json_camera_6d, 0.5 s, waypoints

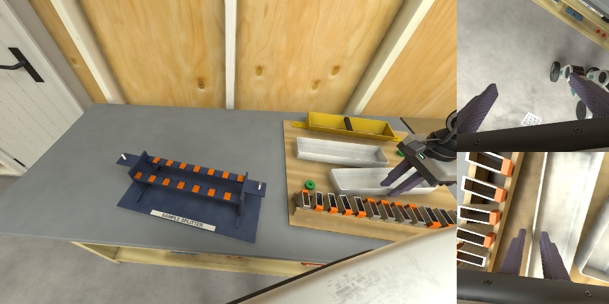R 488 110 555, 0 66 75, -2 -75 66, 26. L -462 281 157, 0 66 75, 83 -42 37, 128. Base. Head -17 48. Camera 539, 0 -66 -75
{"right": {"position": [0.488, 0.110, 0.555], "rotation": [-1.000, 0.017, -0.015, -0.023, -0.747, 0.665], "gripper": 0.026}, "left": {"position": [-0.462, 0.281, 0.157], "rotation": [-0.561, -0.618, 0.551, 0.828, -0.420, 0.372], "gripper": 0.128}, "base": [0.000, 0.000, 0.000], "head": [-0.301, 0.846]}

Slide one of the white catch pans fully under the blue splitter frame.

{"right": {"position": [0.488, 0.120, 0.566], "rotation": [-1.000, 0.017, -0.016, -0.023, -0.748, 0.664], "gripper": 0.000}, "left": {"position": [-0.462, 0.282, 0.157], "rotation": [-0.561, -0.618, 0.551, 0.828, -0.419, 0.372], "gripper": 0.128}, "base": [0.000, 0.000, 0.000], "head": [-0.299, 0.846]}
